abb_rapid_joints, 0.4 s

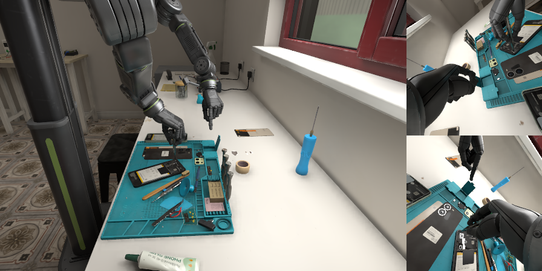R joints 30 51 -108 110 -19 -70 119, 275 -220 828, -1 -2 -100, 98 -19 -1, 2, tips 13 32 104, 20 47 105, 5 47 105, -8 35 52, -18 33 47. L joints 59 -2 -120 53 114 -18 -45, 421 -120 842, -6 0 -100, -13 99 1, 0, tips 28 -65 79, 24 -89 104, 5 -33 54, -8 -32 49, -18 -31 46. Torso joints 924. Base. Camera 189 -866 1180, 24 86 -45, 96 -26 2
T_ROB_R: MoveAbsJ [30.4,51.3,-108.2,109.6,-19.1,-69.7,119.5], vmax, fine, tool0;
T_ROB_R: g_MoveTo 2.4;
T_ROB_R: Set_thumb [12.7,32.0,104.3];
T_ROB_R: Set_index [20.2,47.0,105.4];
T_ROB_R: Set_middle [5.0,46.9,105.2];
T_ROB_R: Set_ring [-8.4,34.6,52.1];
T_ROB_R: Set_little [-18.3,33.3,46.8];
T_ROB_L: MoveAbsJ [58.5,-2.4,-120.3,53.0,113.8,-18.2,-44.8], vmax, fine, tool0;
T_ROB_L: g_MoveTo 0.0;
T_ROB_L: Set_thumb [27.7,-65.2,79.1];
T_ROB_L: Set_index [23.6,-89.1,104.2];
T_ROB_L: Set_middle [4.6,-33.4,53.7];
T_ROB_L: Set_ring [-7.9,-31.7,49.4];
T_ROB_L: Set_little [-18.2,-31.3,46.2];
Set_torso [923.8];
Set_base [0.0,0.0,0.0];

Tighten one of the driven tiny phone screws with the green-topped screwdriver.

T_ROB_R: MoveAbsJ [32.4,54.2,-110.3,111.4,-22.1,-64.2,114.6], vmax, fine, tool0;
T_ROB_R: g_MoveTo 0.0;
T_ROB_R: Set_thumb [13.6,36.9,102.8];
T_ROB_R: Set_index [19.7,44.9,104.6];
T_ROB_R: Set_middle [4.9,45.9,105.2];
T_ROB_R: Set_ring [-8.4,34.7,52.0];
T_ROB_R: Set_little [-18.1,33.3,46.7];
T_ROB_L: Set_thumb [27.7,-65.3,78.9];
T_ROB_L: Set_index [24.0,-92.3,102.3];
T_ROB_L: Set_middle [4.6,-33.4,53.6];
T_ROB_L: Set_ring [-7.9,-31.8,49.3];
T_ROB_L: Set_little [-18.1,-31.3,46.1];
